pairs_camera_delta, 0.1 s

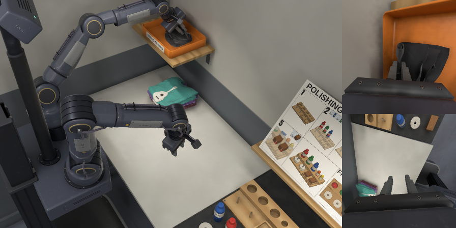R 25 128 1374, 4 53 85, -60 69 -40, 34. L 57 -405 1805, 48 33 81, -68 72 11, 11. Base. Camera 1404, 3 -70 -72

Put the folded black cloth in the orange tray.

R: position x=+0 y=+0 z=+0 | L: position x=+1 y=-1 z=+0 rotation rx=+0.2 ry=+0.3 rz=-0.3 grip=+4 | base forward=+0 left=+0 turn_left=+0.0
